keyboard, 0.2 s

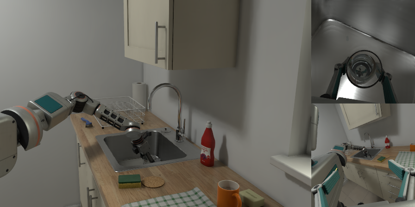R -503 343 801, 44 15 89, 89 7 -45, 144. L -29 774 1650, 36 90 24, 57 0 -82, 75. Camera 1562, 0 24 97, 100 0 0

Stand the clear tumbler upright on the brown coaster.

L> r7 s3 x9
